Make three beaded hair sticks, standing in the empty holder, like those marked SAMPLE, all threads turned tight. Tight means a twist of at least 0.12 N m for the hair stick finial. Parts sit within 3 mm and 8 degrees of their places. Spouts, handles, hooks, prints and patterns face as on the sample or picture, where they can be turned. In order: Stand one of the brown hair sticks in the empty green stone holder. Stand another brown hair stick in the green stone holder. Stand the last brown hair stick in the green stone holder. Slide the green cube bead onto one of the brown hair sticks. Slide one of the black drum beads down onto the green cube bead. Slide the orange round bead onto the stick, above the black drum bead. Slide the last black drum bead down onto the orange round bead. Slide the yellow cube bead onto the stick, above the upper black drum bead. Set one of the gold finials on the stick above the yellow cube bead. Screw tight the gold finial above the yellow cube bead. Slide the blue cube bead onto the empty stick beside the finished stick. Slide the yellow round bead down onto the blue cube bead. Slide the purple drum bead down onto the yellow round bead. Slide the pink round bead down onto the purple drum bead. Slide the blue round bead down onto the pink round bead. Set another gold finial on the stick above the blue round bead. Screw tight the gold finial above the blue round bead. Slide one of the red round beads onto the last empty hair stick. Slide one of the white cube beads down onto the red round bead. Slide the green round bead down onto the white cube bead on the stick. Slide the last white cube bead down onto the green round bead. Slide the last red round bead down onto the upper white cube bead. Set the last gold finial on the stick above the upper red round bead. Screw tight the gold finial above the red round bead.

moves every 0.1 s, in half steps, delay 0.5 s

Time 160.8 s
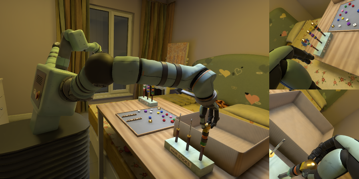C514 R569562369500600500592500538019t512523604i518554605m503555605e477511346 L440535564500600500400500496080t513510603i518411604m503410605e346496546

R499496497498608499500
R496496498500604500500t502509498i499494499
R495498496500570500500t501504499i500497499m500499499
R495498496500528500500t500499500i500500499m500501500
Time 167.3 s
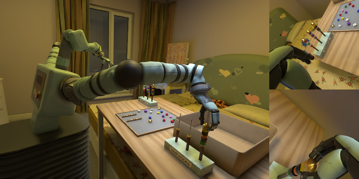C514 R570562369500600500533500406030t513518604i518560605m504561605e494514359 L441536564500600500400500496080t513510603i518411604m503410605e346496546

R498496499502406501500
R496496498503406499500
R498496499501412498500
R497496501499446497500
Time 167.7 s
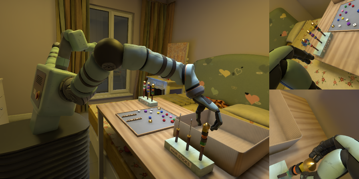C514 R569562369500600500586500449030t513518604i518560605m504561605e480502355 L440535564500600500400500496080t513510603i518411604m503410605e346496546

R496496503498480499500
hold
R497496501500500500500
hold
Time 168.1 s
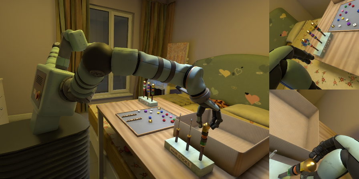C514 R569562369500600501598500518030t513518604i518560605m504561605e476508348 L440535564500600500400500496080t513510603i518411604m503410605e346496547

hold
R497496496
R497496496t500502501i500499501m500497500
Rt500508501i500493501m500495500
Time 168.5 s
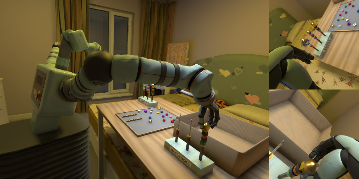C514 R569562369500600500591500542030t513518604i518560605m504561605e477512346 L440536564500600500400500496080t513510603i518411604m503410605e346496547

R498496499499500502500i500490500m500495500
Rt500506500i500493500m500495500
R498498499500500500500t500501499i500499499m500495500
Rt501508498i499495498m500499499
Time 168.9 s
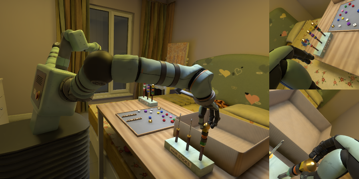C514 R569562369500600500591500541030t513518604i518560605m504561605e477512346 L440535564500600500400500496080t513510603i518411604m503410605e346496546

Rt502517495i499489496m500497498
R497496501t502522493i499486496m500496498
R497496501500504500500i499485496m500495498
R496496500500526500500
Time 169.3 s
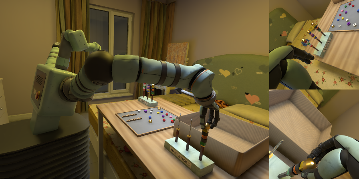C514 R570562369500600500591501541020t512522606i518555606m504555605e477512346 L440535564500600500400500496080t513510603i518411604m503410605e346496547

R496496498500548500500i499485495
R498496499500558500500e497474512
R497496501500558500500
R498496499500558500500
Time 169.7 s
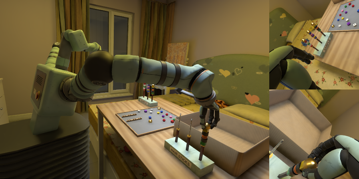C514 R570562369500600500591500541018t512524605i518555606m504554605e477512346 L440535564500600500400500496080t513510603i518411604m503410605e346496547

R498496499500560500500t507520494m500494498
R497496501498562499500
R496496498499560497500
R496496498501558498500
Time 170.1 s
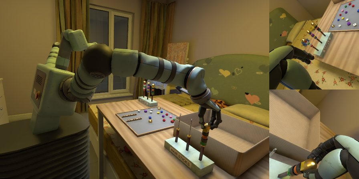C514 R569562369499600500600501507017t509524605i518554606m504555605e476507348 L440535564500600500400500496080t513510603i518411604m503410605e346496546

R498496499500558500500t507519494i499487496m500495498
R498496499500558500500t508521493i499486495m500494498
R496496498500558500500t508523492i498485495
R496496498500558500500t509525491i498483494m501493498
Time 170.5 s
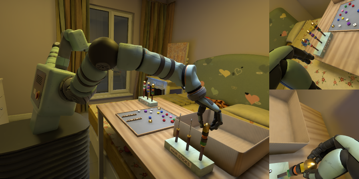C514 R570562369499600500593500462017t510524605i518554606m503555605e478503353 L440536564500600500400500496080t513510603i518411604m503410605e346496546

R496496498500558500500t509524491i498484494m501494498
R496496498498558499500
R497496496498552499500t509523492
R495496496498532499500t509522492i498485494
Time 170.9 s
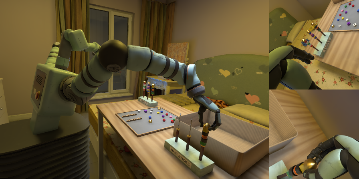C514 R570562369499600500568500427017t510524605i519554606m503554605e484504357 L440536564500600500400500496080t513510603i518411604m503410605e346496546

Ri498485495
Rt511522493i498486495m500495498
Rt511521493
Rt509516495i498489496m500496498
